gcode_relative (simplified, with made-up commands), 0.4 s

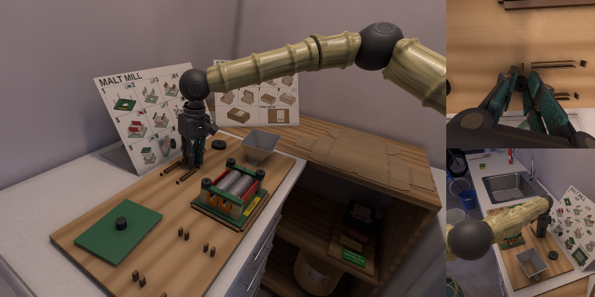R 889 -209 955, 0 0 -100, 36 93 0, 20. Base. Camera 519 312 1363, 40 -77 -50, -86 -50 9

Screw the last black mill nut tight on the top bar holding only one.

G91 G1 X-23.7 Y14.3 Z50.4 A-0.5 B0.0 C26.8 S0.0
